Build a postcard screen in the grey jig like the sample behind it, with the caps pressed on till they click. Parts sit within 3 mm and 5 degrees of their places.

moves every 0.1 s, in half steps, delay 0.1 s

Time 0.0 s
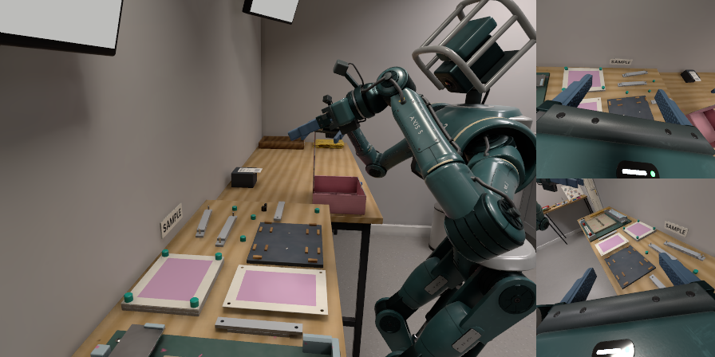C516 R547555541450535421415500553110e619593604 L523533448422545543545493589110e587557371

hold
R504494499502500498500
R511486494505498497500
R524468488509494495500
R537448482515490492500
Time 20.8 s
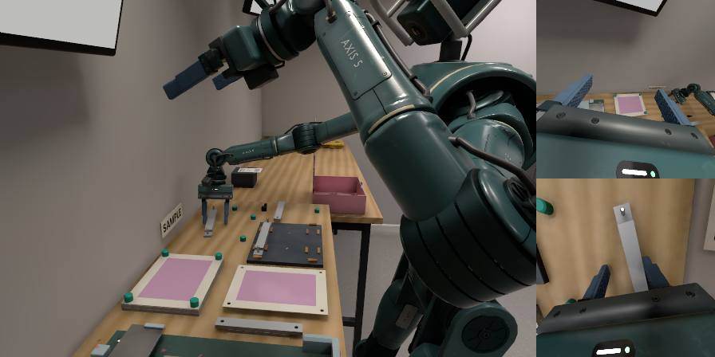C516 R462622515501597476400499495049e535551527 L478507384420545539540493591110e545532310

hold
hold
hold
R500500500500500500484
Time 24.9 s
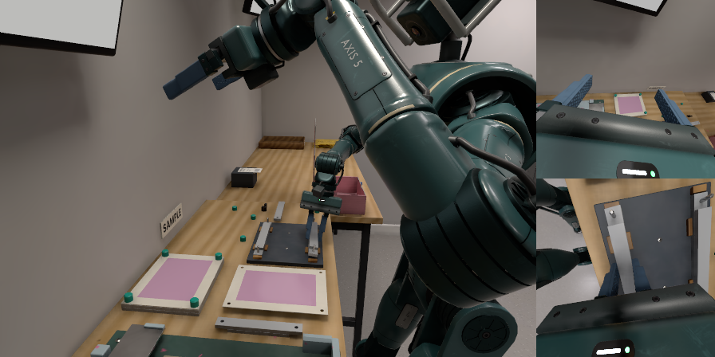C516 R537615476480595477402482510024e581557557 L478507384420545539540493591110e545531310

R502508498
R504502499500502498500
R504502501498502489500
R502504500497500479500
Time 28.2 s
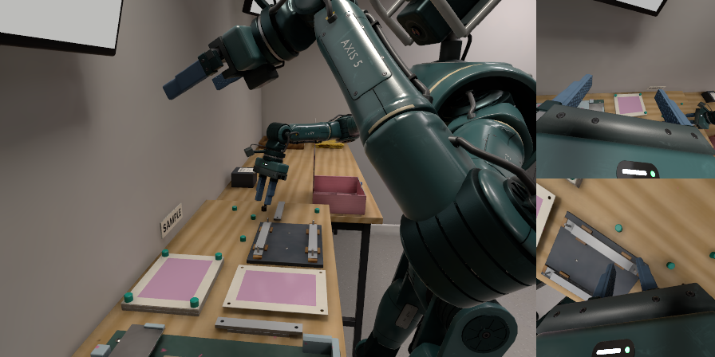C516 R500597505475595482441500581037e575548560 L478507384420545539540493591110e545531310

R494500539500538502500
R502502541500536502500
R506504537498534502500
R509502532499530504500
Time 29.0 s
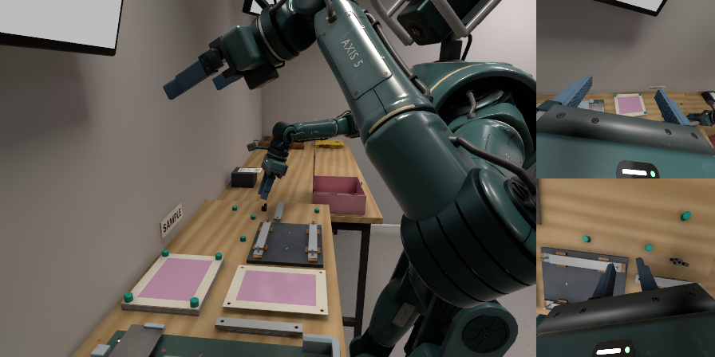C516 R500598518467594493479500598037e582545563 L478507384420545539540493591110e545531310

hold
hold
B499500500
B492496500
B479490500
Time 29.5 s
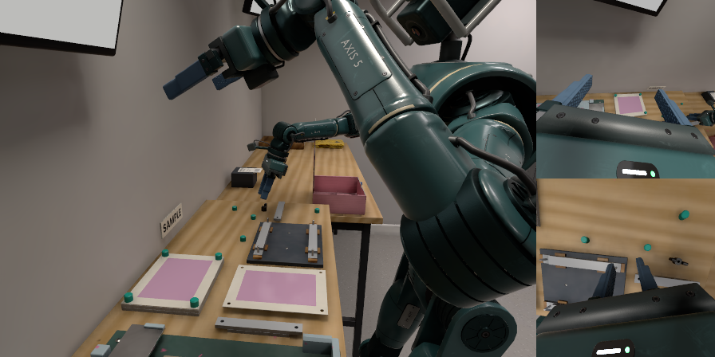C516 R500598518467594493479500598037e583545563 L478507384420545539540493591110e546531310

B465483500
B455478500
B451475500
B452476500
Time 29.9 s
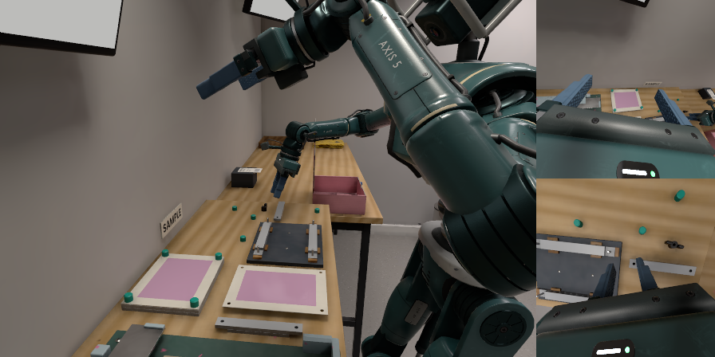C516 R516598524467594493479500598037e601545569 L494507389420545539540493591110e564531317

B460481500
B473487500
B488494500
hold
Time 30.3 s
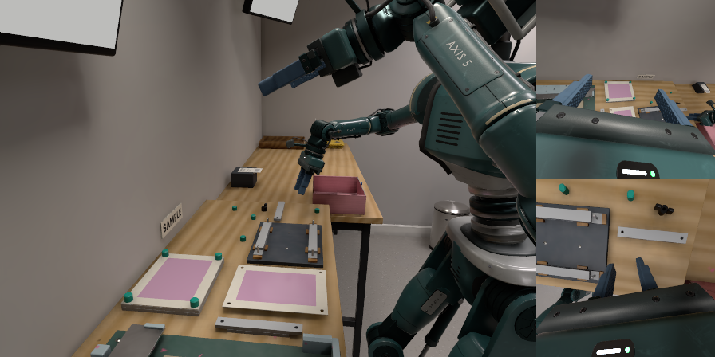C516 R533598529467594493479500598037e615545574 L511507395419545539540493591110e577531321

hold
hold
hold
hold
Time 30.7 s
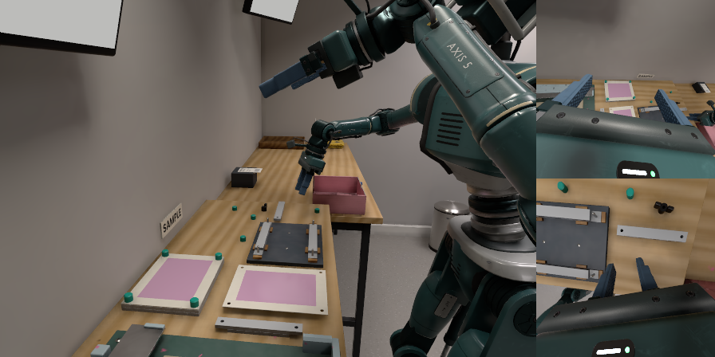C516 R532598529467594493479500598037e614545574 L510507395420545539540493591110e577531321

hold
hold
hold
L498512500498498498460
L496530499497498493460
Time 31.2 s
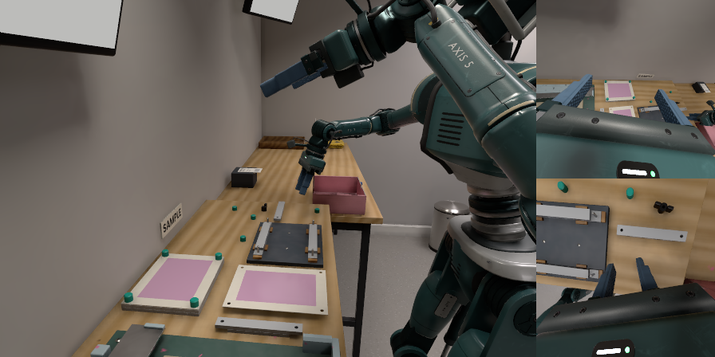C516 R532598529467594493479500598037e614545574 L510508395420546538540493592107e577532321

L492560499494496489460
L490584498492494485460
L488604498491492480460
L486612498489490480460
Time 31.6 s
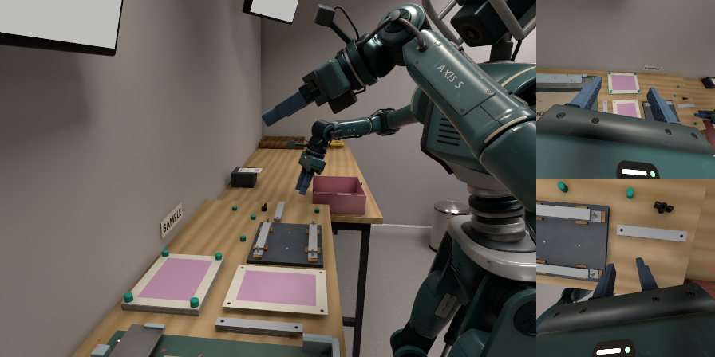C516 R532598529467594493479500598037e614545574 L508524394424556532535494593071e579534321

L486614498489490478466
L486616498490490476500
L485616495492492476500
L484616497492492476500
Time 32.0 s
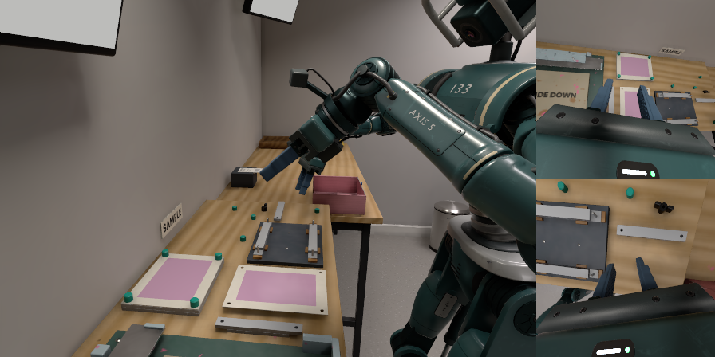C516 R532598529467594493479500598037e614545574 L505549394432570523528496596037e578540322

L484614497491490478500
L486614498492490476500
L486614498492492476500
L486614498494492477500
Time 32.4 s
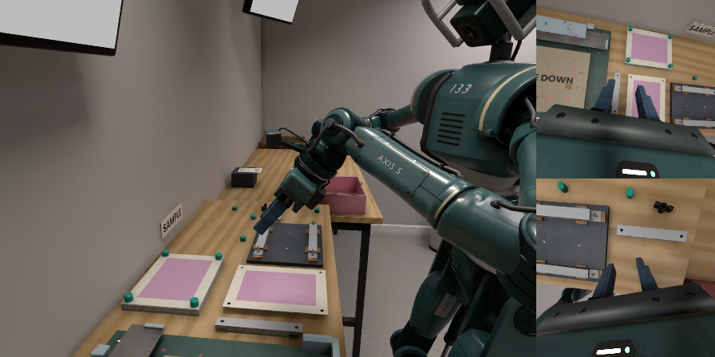C516 R532598529467594493479500598037e614545574 L502573394444582514521498598037e576548327

L486614498494490477500
L486612498494490477500
L488604498495492479500
L488592498495492481500e489536533
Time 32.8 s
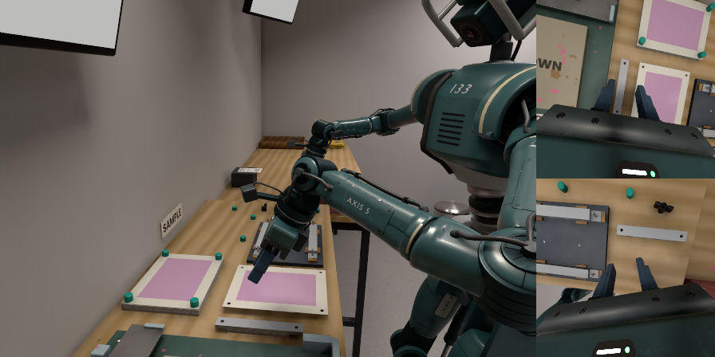C516 R532598529467594493479500598037e614545574 L499596393458590507515499599037e572556333

L492566499496494485500
L496540499497496491500
L498518500
L500506500500500498500
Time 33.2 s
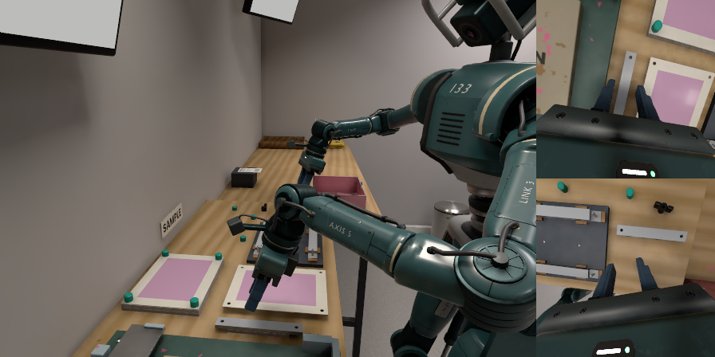C516 R532598529467594493479500598037e614545574 L498607393464593504512500599037e571560337

hold
L498498500
hold
hold
L500512500
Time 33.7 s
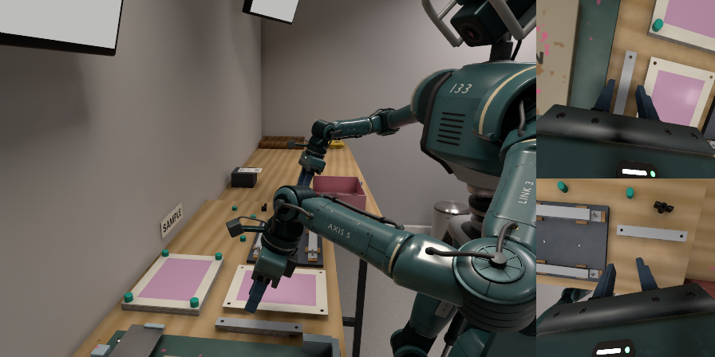C516 R532598529467594493479500598037e614545574 L498607393465594504512500599037e571560338

L500530502
L498552502
L497566504
L500560502
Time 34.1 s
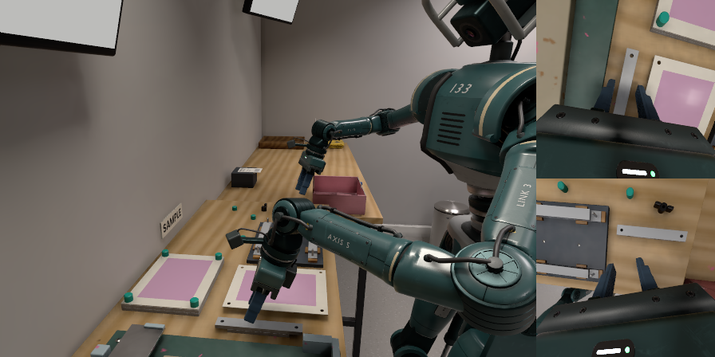C516 R532598529467594493479500598037e614545574 L497616394465594504512500599037e572563339

L500540502
L500518500
hold
L500500500
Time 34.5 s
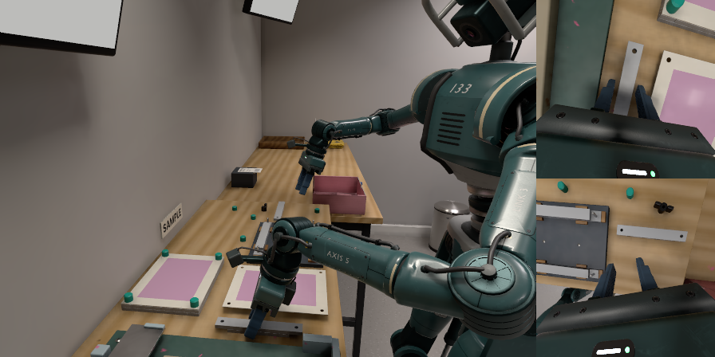C516 R532598529467594493479500598037e614545574 L497622394465594504512500599037e572564340

L500500500500500500475
hold
hold
hold
hold
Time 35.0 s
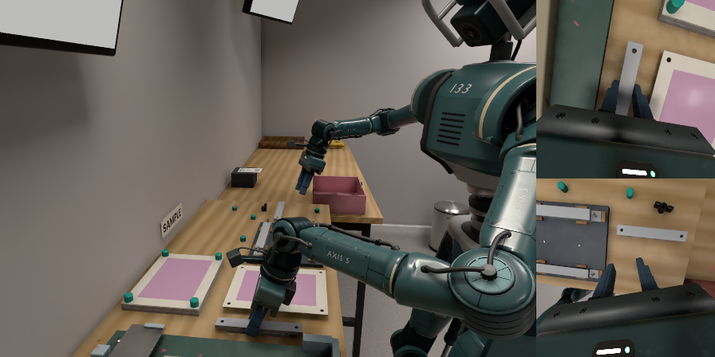C516 R532598529467594493479500598037e614545574 L497622394465594504512500599023e572564340

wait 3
L500486500
L502468500
L503440509
L507422521
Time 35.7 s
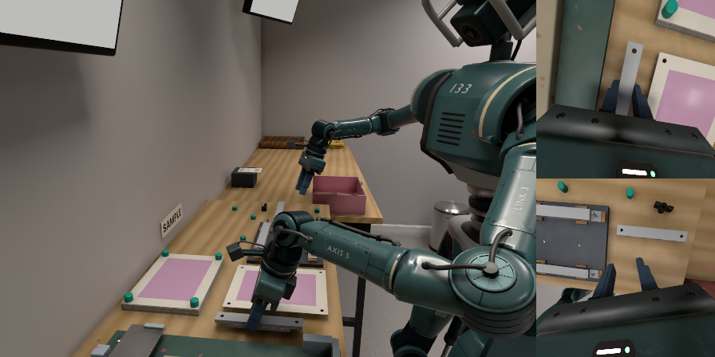C516 R532598529467594493479500598037e614545574 L498615394465593504512500599023e571562339

L514428553500500500500
L519446584
L524466605
L525478611
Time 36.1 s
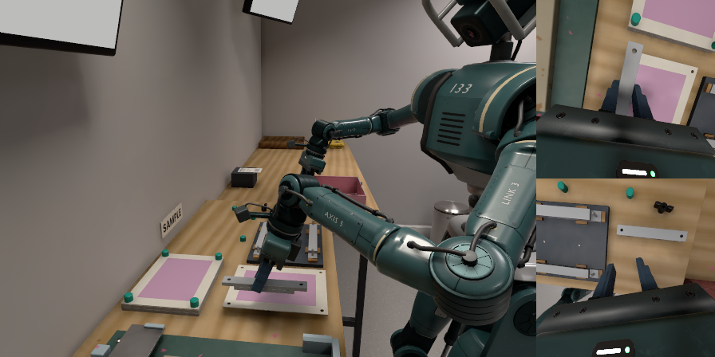C516 R532598529467594493479500598037e614545574 L501603410464593504512500599023e564563347

L526488614e465526581
L526494614
L526498614
L526502614
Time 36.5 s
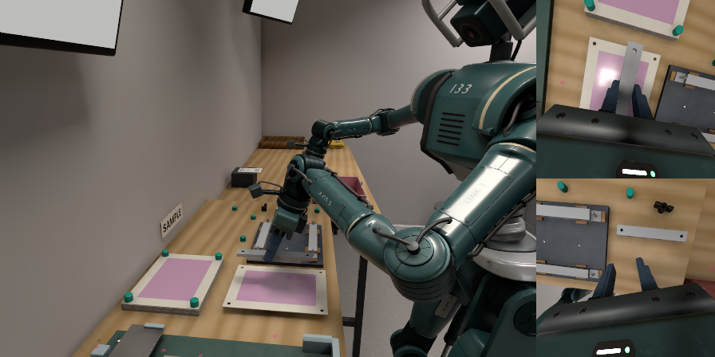C516 R532598529467594493479500598037e614545574 L507601434464593504512500599023e557567365

L526508614
L525514611
L521528595
L517542574
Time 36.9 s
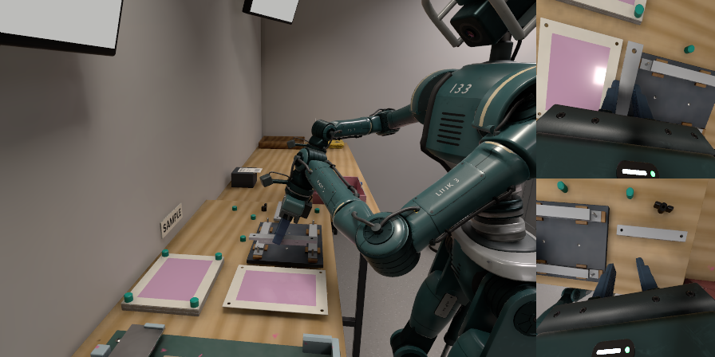C516 R532598529467594493479500598037e614545574 L512604456464593504512500599023e554569384

L510544540
L504534515
L502520502
L500508500
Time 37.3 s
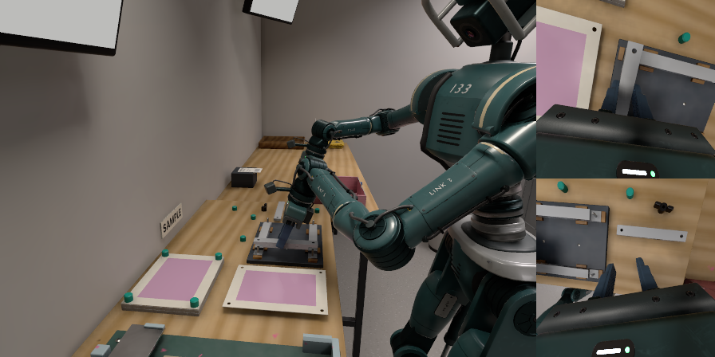C516 R532598529467594493479500598037e614545574 L514611462464593504512500599023e556571388

hold
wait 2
L500500500
L500502500
L500508500500502498500
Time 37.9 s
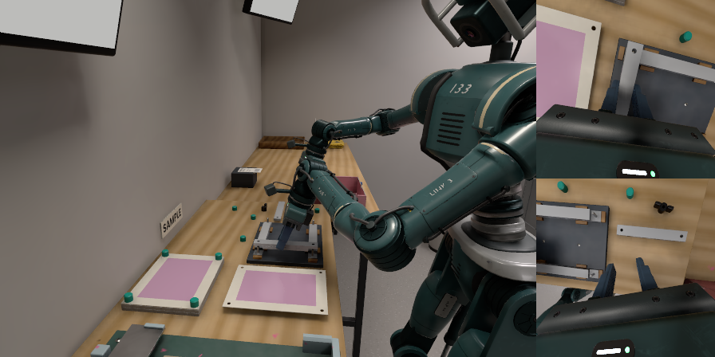C516 R532598529467594493479500598037e614545574 L513612462464593504512500599023e556571388

L498512498
L498514498
L500516498
L502518500
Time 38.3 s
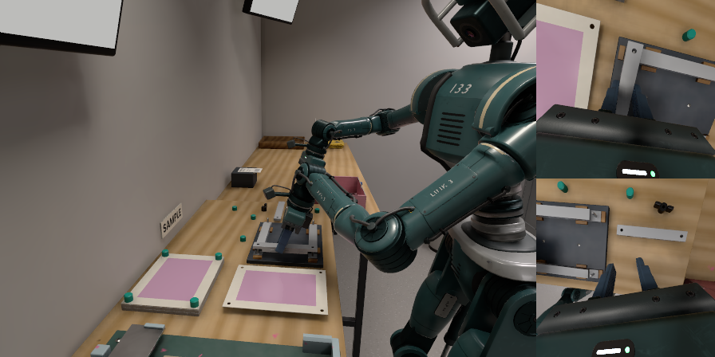C516 R532598529467594493479500598037e614545574 L513615461465594505513500599023e557572387

L500516500
L500514500
L500512500
L500508500
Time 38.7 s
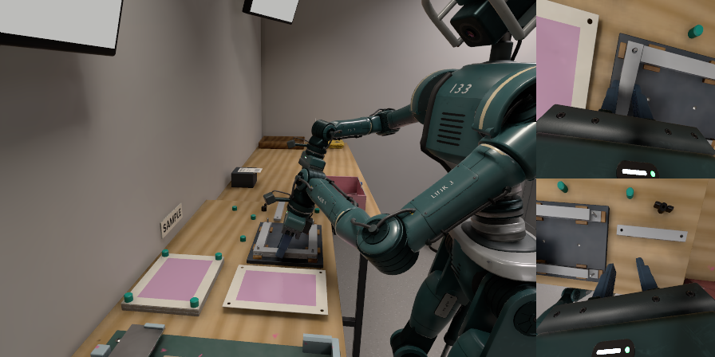C516 R532598529467594493479500598037e614545574 L513618461465593505513500599023e557573387

hold
hold
L500502500500500500514
hold
hold
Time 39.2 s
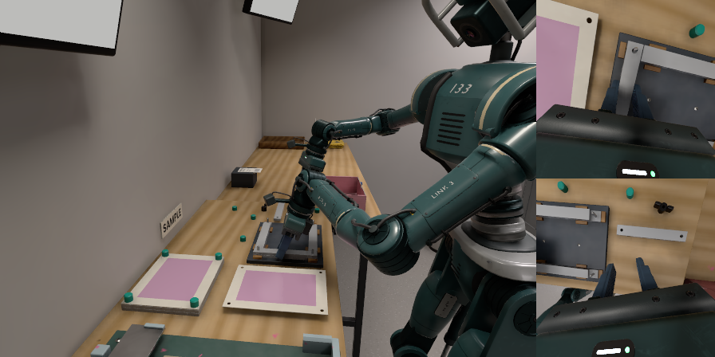C516 R532598529467594493479500598037e614545574 L513618461464593505513500599032e558573387

hold
R500498500500502500500 L500494500
R498498502500506500500 L500484500
R495494505500514500500 L500462500
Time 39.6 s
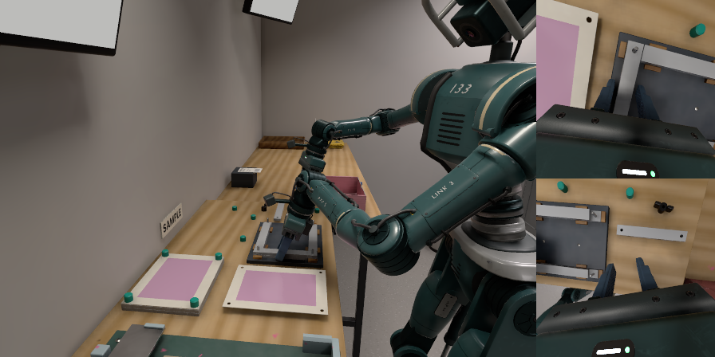C516 R532598529467594494480500598037e614545574 L513618461464593505513500599037e557572387

R491492509500524500500 L500438500e489486504
R488488510500532498500 L505428485500504500500e488486488
R488488512500538498500 L511432459500514500500
R488488514500540498500 L515446430498522498500
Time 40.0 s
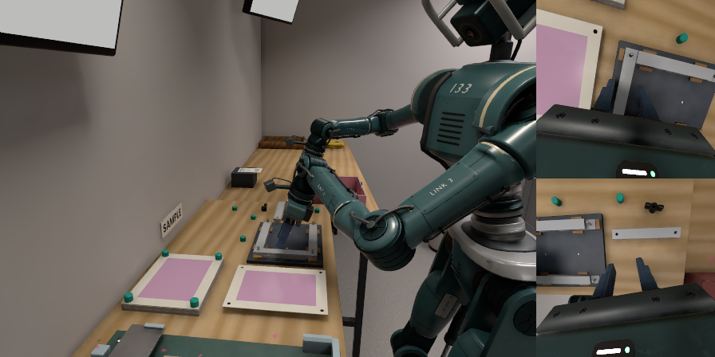C516 R530596531467594500499500600037e611546573 L514605459465593506515500599037e555570383

R488488512500538500500 L522462412498528498500
R488490512500538500500 L525478409498528498500
R488494514500540498500 L524488415500526498500
R488496514500540498500 L517496434500522498500
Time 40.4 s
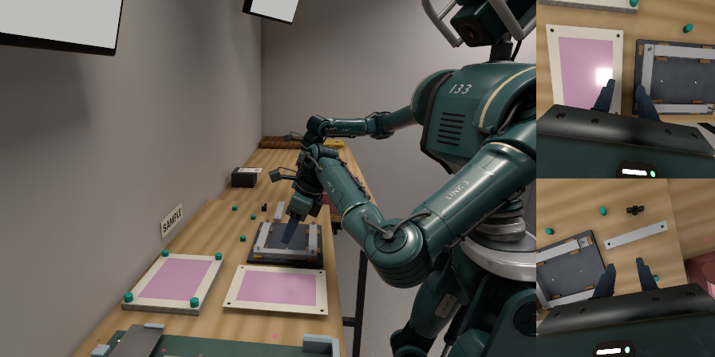C516 R528594534469595509527500596037e607549571 L518598442467594512533500594037e558567363

R488498514500540500500 L511498455498516500500
R488500514500538500500 L508500475498508500500
R488502514500538500500
R488502514500538500500
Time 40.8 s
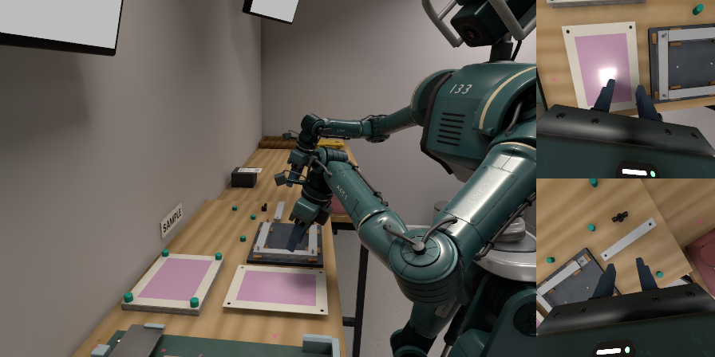C516 R525593537473595517553500585037e602551568 L521597433469594514542500591037e560565356

R488504514500540500500
R490506515500540498500
R490508515500538498500
R490510513500538500500
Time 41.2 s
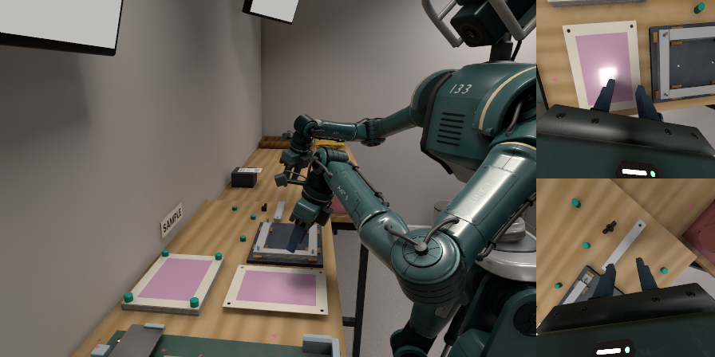C516 R523594540480595524575499566037e597554564 L520597433469594514542500591037e560565356

R488512512500540500500
R488514512500540500500
R490516513500538500500
R490518513500538500500e481496491
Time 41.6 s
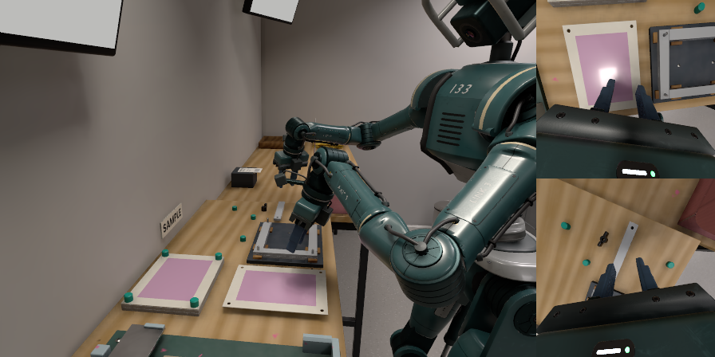C516 R520597542488595529591499541037e593556561 L520597433469594514542500591037e560565356

R490520513500540500500e479492491
R490522513500540500500
R490526511500538500500
R490524511498536500500e482500487
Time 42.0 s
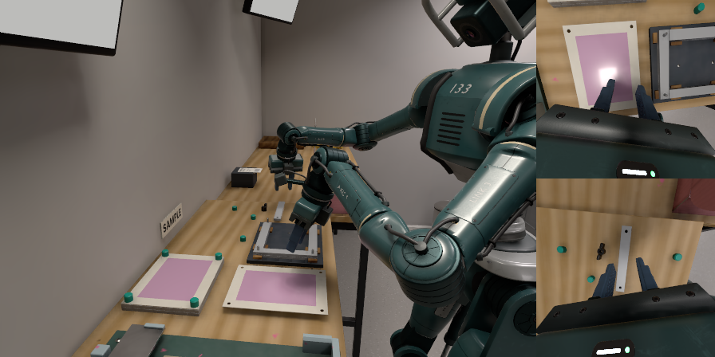C516 R518602545497595531599499514037e589556558 L520597433469594514542500591037e560565356

R490522511500536502500e481492491
R492518509500528502500
R495514505500518500500
R497506504500510500500
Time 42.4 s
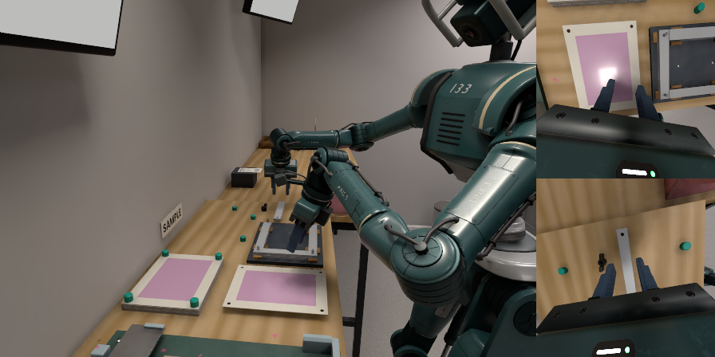C516 R516606547504595531600499491037e585556556 L520597433469594514542500591037e560565356

R498502502
hold
R500500500500500500500
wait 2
R500514498
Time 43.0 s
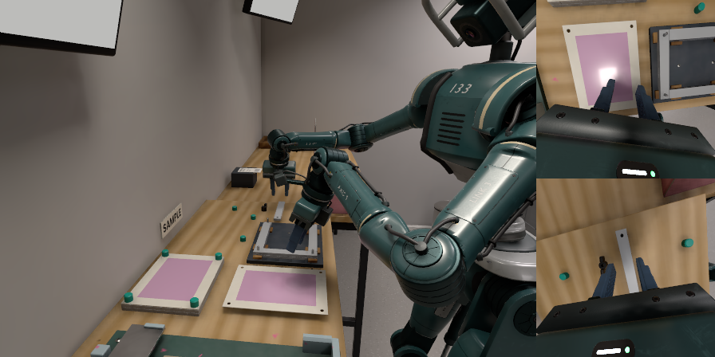C516 R516607547505595531599499488037e585556555 L520597433469594514542500591037e560565356

R500530498
R500552498
R498566498
R500560498
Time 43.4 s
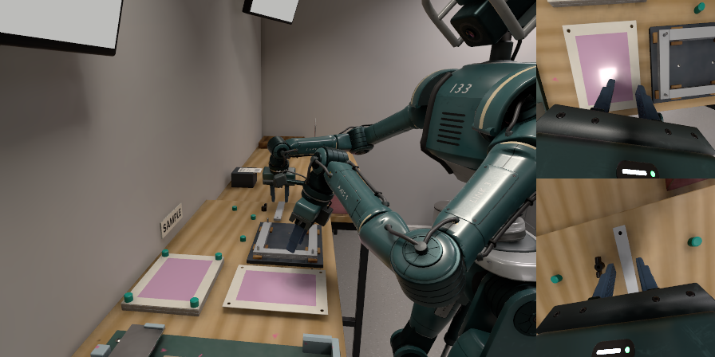C516 R516616547505595531599499488037e585559553 L520597433469594514542500591037e560565356

R500540498
R500518500
hold
hold
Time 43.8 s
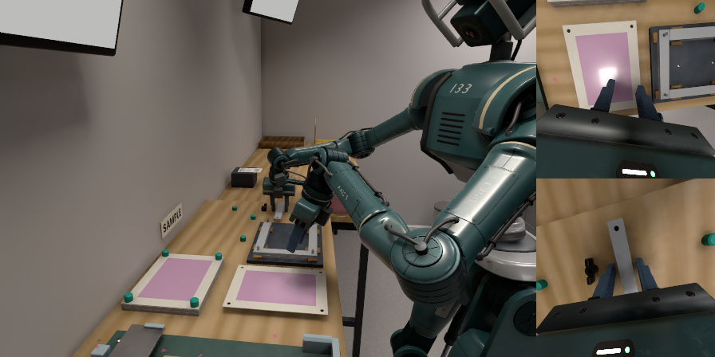C516 R516622546505595531599499488037e585561552 L520597433469594514542500591037e560565356

R500500500500500500476
hold
hold
hold
hold
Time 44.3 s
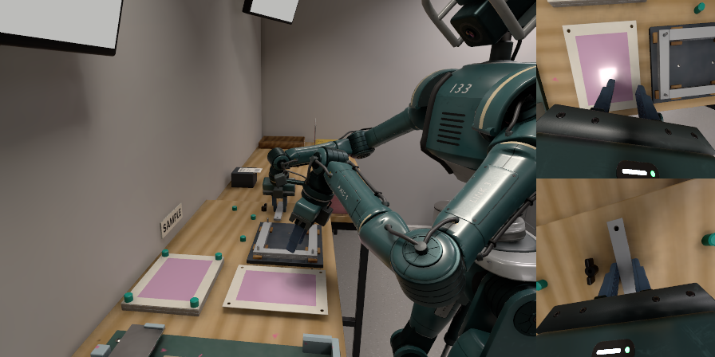C516 R516622546505595531599499488023e585561552 L520597433469594514542500591037e560565356

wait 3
R500486500
R498468500
R496440497498496500500
R493424493498492500500
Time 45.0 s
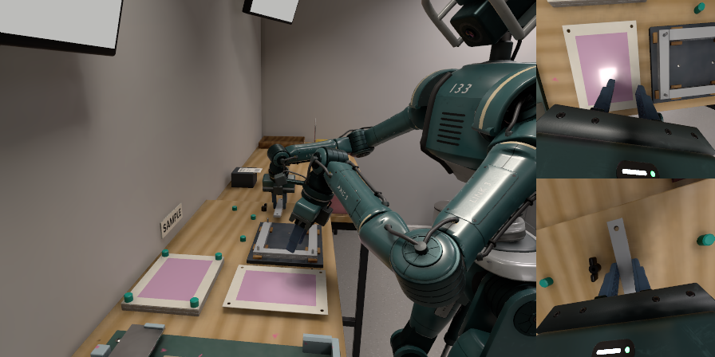C516 R516615546504595530599499489023e585559553 L520597433469594514542500591037e560565356

R482434487500480500500
R471460481500468500500
R465480478500460500500
R465488478500460500500
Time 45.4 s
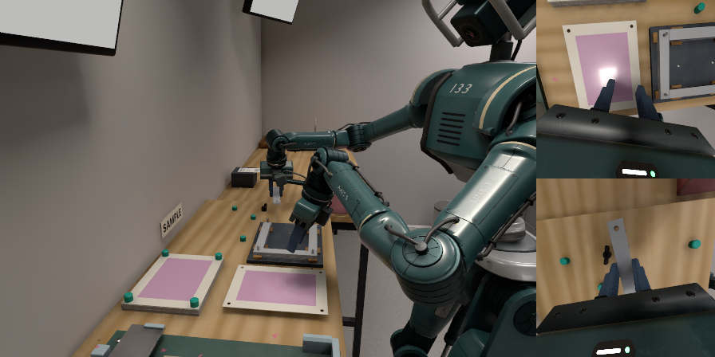C516 R510605543498595530600499509023e582555553 L520597433469594514542500591037e560565356

R469492477502460500500 L500500500
R476492474502460502500
R482494473500460502500
R486494471500462500500
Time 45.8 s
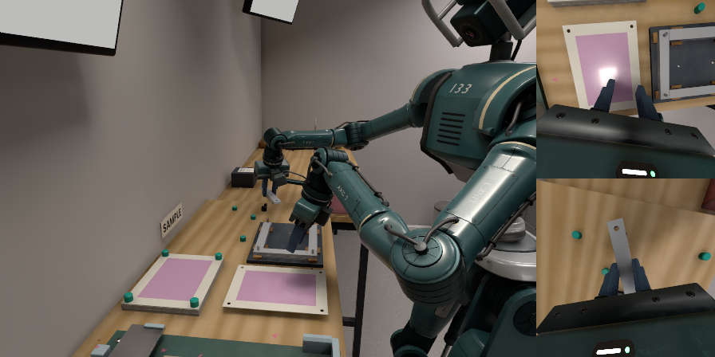C516 R505604537489595529593500538023e581553553 L520597433469594514542500591037e560565356

R491496470500462500500
R493496467500460500500
R499498467500460500500
R503498466500460500500
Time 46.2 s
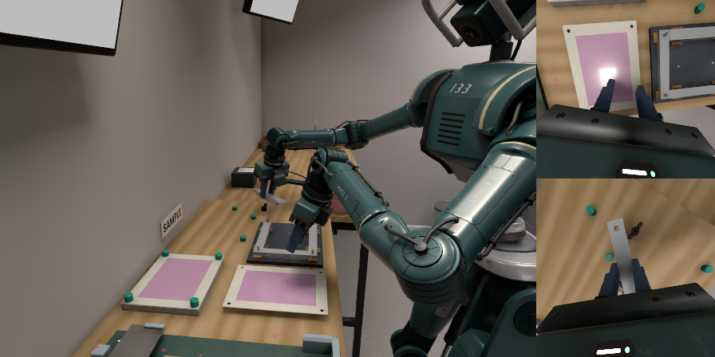C516 R504603531481595525578499563023e581553553 L520597433469594514542500591037e560565356

R510498465498462500500
R512498461498462500500
R518500462500460498500
R522502461500460498500
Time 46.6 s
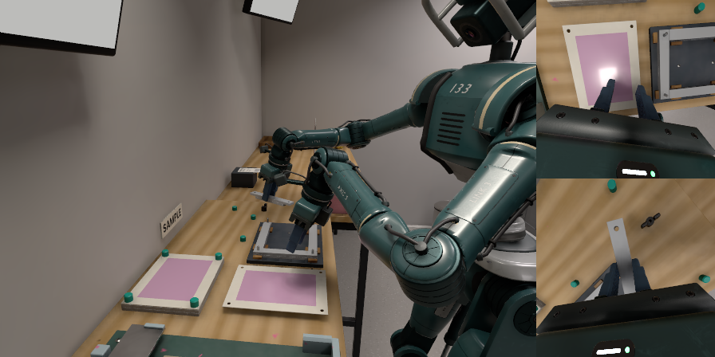C516 R506603523475595518557499582023e583553555 L520597433469594514542500591037e560565356

R529504460500460500500
R533504459500462500500
R537504457500462500500
R541506456498462500500
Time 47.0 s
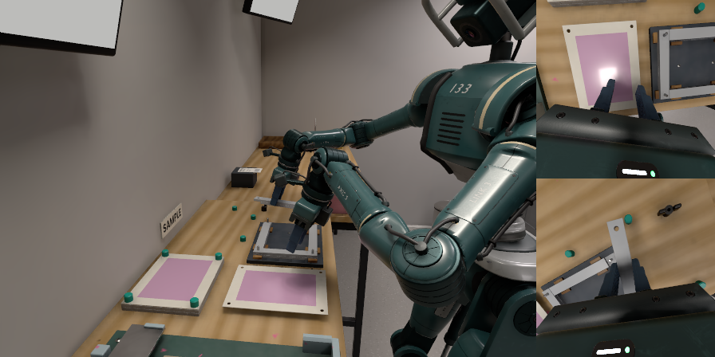C516 R513603515471595510531499595023e587553558 L520597433469594514542500591037e560565356

R539522462498466500500
R531536469500472498500
R519538481500482498500
R507530493
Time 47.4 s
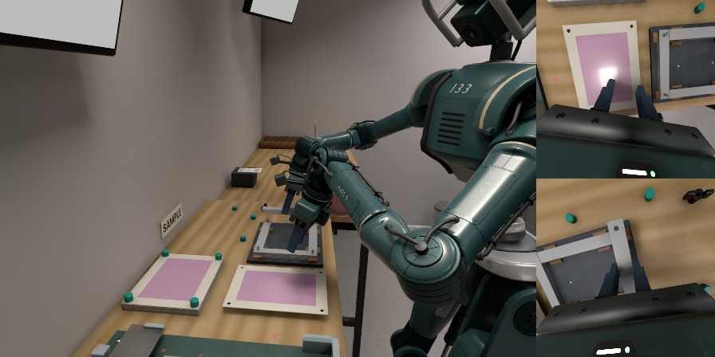C516 R519609508470595504511499599023e590555559 L520597433469594514542500591037e560565356

R500518500
R500508500
R500502500
hold
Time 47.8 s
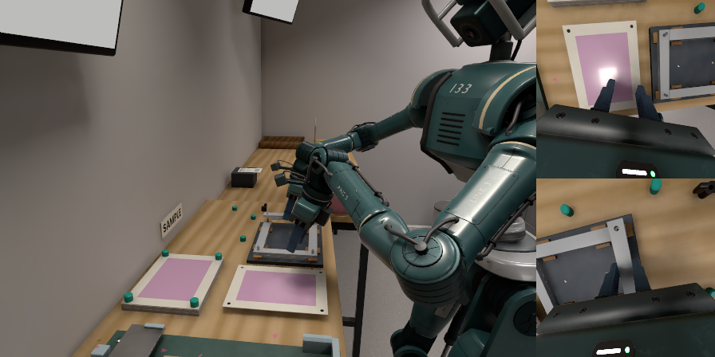C516 R520612508471596503511500599023e590556559 L520597433469594514542500591037e560565356

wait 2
R500506500
R500514500502502502500
R500518500
R500516500
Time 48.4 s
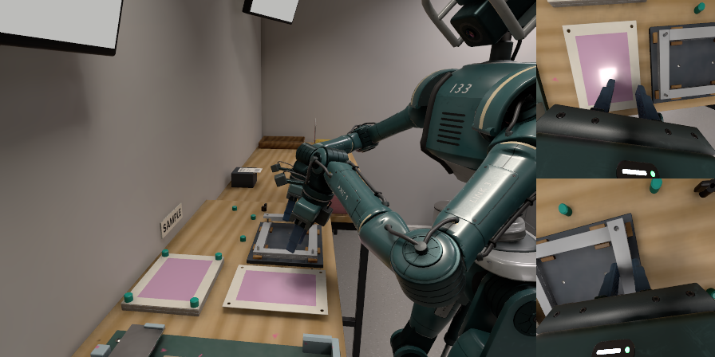C516 R520614508470595504511499599023e591557558 L520597433469594514542500591037e560565356

R500516500
R500516500
R500516500
R500512500
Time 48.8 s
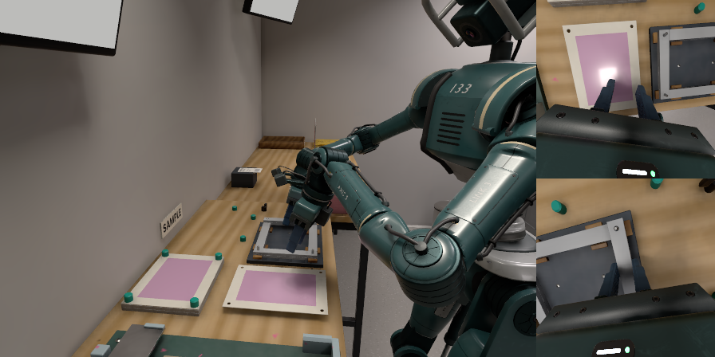C516 R520617508470595504512499599023e591558558 L520597433469594514542500591037e560565356

R500508500
hold
hold
R500502500500500500514
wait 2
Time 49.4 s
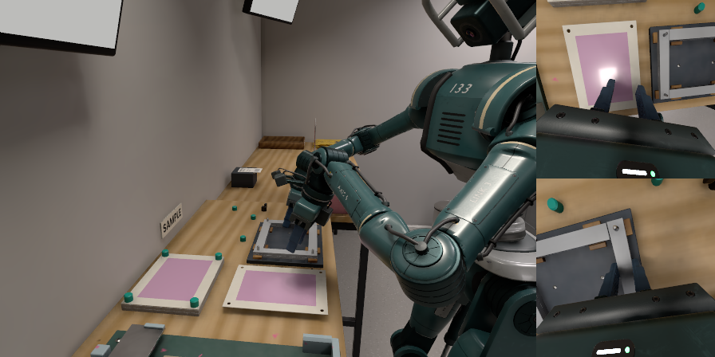C516 R520618508470595504512499599023e591559558 L520597433469594514542500591037e560565356

hold
hold
R500500500
R500492500 L498502498502498500540
